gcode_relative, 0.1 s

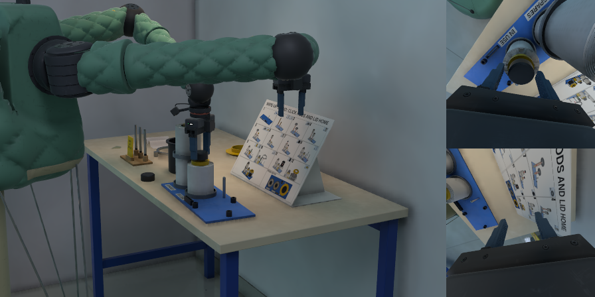R 801 -300 282, 0 0 -100, 95 -32 0, 58. L 572 -126 149, 0 0 -100, 93 36 1, 66. Base. Camera -719 -1828 697, 61 75 -24, 78 -63 0

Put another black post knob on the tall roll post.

T2 G91 G1 X0.3 Y0.5 Z12.1 A0.0 B0.1 C0.2 S65.9
